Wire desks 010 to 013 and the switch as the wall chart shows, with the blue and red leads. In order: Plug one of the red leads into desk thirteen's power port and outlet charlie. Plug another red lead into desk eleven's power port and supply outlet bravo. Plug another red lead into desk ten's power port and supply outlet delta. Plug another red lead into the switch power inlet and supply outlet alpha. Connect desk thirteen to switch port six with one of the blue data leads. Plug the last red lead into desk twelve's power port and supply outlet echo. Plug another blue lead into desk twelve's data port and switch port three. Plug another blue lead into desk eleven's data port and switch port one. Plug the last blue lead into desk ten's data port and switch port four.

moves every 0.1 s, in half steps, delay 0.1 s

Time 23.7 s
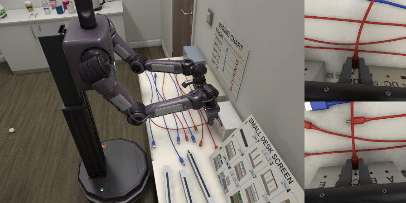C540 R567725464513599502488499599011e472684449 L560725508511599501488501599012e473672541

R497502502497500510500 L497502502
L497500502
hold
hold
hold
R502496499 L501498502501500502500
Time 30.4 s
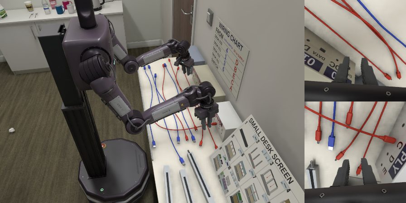C540 R557715448507598483592500538022e469685434 L548715576516598515427502568023e457684560

R489498485497534500500 L485498565503482500500
R489498485496534498500 L484500566503480500500
R487498485496536498500e505496494 L484498566501480502500
R488498487496536498500 L485498565503482500500
R489500485496536498500 L485498565503480498500
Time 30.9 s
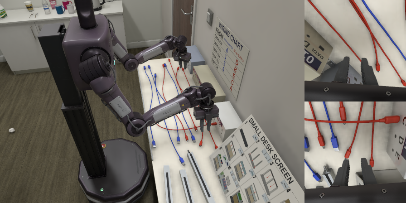C540 R555715444501598479600499505022e470684431 L544715594512598518415500553023e456683567

R488502484498536497500 L484502566503480498500
R488506484498536497500 L485506565503480498500
R489516485497534500500 L486514562502482499500
R489524485497532502500 L486524559502484499500
R492526489498524504500 L488528545503486500500
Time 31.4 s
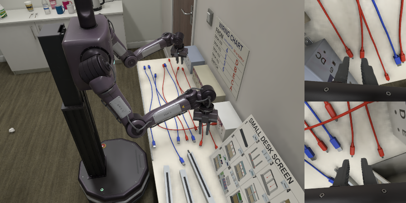C540 R552718440495597476596498471022e470683428 L540718612509597523407500537023e453682577

R494526492498516504500 L493526527503490500500
R495522496500508503500 L495518511
R497514500 L497510502
L497504500
hold
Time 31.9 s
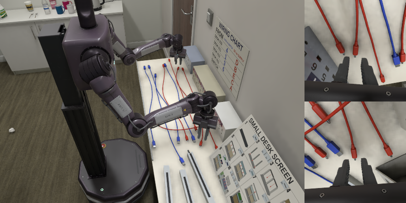C540 R551724439490597476592500461022e471683429 L539724618508597525405500531023e452681580

hold
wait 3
R498500497 L498496494
hold
hold
hold
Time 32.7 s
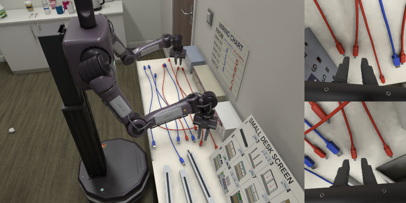C540 R551724439490597476592500461022e471683429 L539724617508597525405500531023e452682580

R496502498500496500500 L497502500499496498500
R493508497500492500500 L496508498500494497500
R493520497 L498518497
R496530498 L499528498
R497534500 L498534501
